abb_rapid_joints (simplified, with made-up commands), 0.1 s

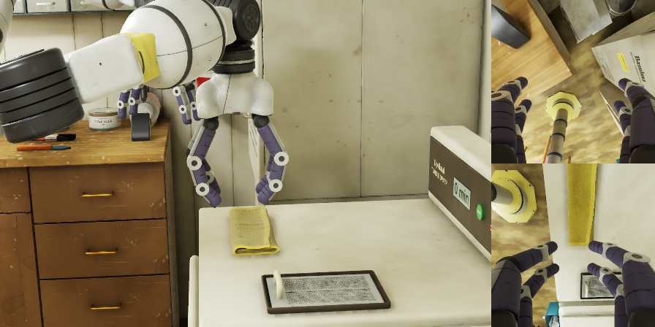R joints 109 45 -94 96 -76 98 -126, 711 -344 1016, 1 0 -100, 100 -4 1, 70, tips 29 -47 235, 29 48 235, -29 48 235, -29 -47 235. L joints -13 129 13 114 -55 72 -5, 547 554 1007, 0 0 -100, 83 -55 0, 202, tips 29 117 235, 29 -117 234, -29 -117 234, -29 117 234. Torso joints 536. Camera 591 -1891 1471, 8 96 -25, 100 -9 -3
T_ROB_R: MoveAbsJ [109.1,44.6,-93.7,95.5,-76.1,97.5,-126.3], v10, fine, tool0;
T_ROB_R: g_MoveTo 69.6;
T_ROB_R: Set_thumb [29.4,-47.4,234.6];
T_ROB_R: Set_index [29.5,47.8,234.6];
T_ROB_R: Set_middle [-29.5,47.6,234.7];
T_ROB_R: Set_ring [-29.5,-47.4,234.5];
T_ROB_L: MoveAbsJ [-13.1,129.4,13.2,114.4,-55.3,72.2,-5.5], v10, fine, tool0;
T_ROB_L: g_MoveTo 201.7;
T_ROB_L: Set_thumb [29.5,116.9,234.5];
T_ROB_L: Set_index [29.5,-116.9,234.5];
T_ROB_L: Set_middle [-29.5,-116.9,234.5];
T_ROB_L: Set_ring [-29.5,116.9,234.5];
Set_torso [536.0];

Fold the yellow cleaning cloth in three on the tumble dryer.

T_ROB_R: MoveAbsJ [111.9,46.1,-93.5,100.1,-72.6,99.1,-122.9], v300, fine, tool0;
T_ROB_R: g_MoveTo 70.1;
T_ROB_R: Set_thumb [29.4,-48.3,234.5];
T_ROB_R: Set_index [29.5,48.1,234.5];
T_ROB_R: Set_middle [-29.5,47.9,234.6];
T_ROB_R: Set_ring [-29.5,-47.7,234.4];
T_ROB_L: MoveAbsJ [-13.2,129.5,13.2,114.4,-55.3,72.3,-5.4], v10, fine, tool0;
